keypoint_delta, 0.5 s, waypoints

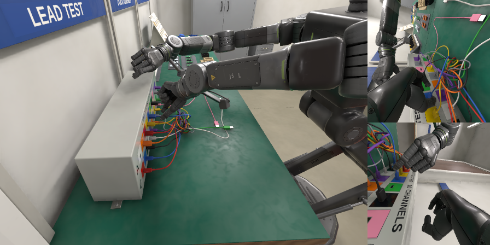R -181 238 624, -83 42 -37, 21 -37 -90, 6, tips 17 32 106, 18 62 108, 6 43 74, -10 40 66, -21 39 59. L -71 327 536, -64 77 -3, 4 0 -100, 16, tips 15 -25 124, 15 -70 125, 6 -44 73, -10 -41 64, -22 -39 59. Base. Camera 431, -1 56 83, 100 2 0

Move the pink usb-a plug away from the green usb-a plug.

R500499500501499496499502505t500499500i500500500m500500500r500500500l500500500 L563464548520494447497495432t500500500i500502500m500500502r500500502l501500499 B500500500
